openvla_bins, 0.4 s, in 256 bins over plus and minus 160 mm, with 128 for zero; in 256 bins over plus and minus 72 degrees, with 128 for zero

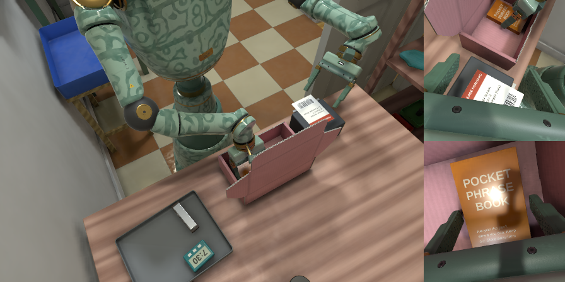R 135 102 986, 24 74 63, -88 43 -18, 94. L 344 -143 897, -44 82 36, -71 -57 42, 94. Base. Camera 930, -9 -52 -85

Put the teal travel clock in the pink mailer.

111 95 76 127 128 127 217 128 128 128 128 128 128 218 128 128 128
